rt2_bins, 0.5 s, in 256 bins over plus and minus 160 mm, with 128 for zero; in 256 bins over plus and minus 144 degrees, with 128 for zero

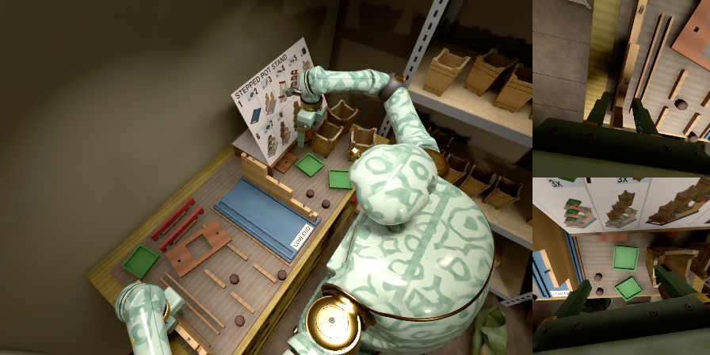R 476 -259 1012, -1 0 -100, 18 -98 0, 110. L 431 444 932, 0 0 -100, 0 -100 0, 41. Base. Camera 148 371 1739, 37 -44 -82, -79 -61 -3

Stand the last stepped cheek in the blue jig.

0 128 128 128 128 128 128 0 128 127 104 128 128 128 161 128 128 128
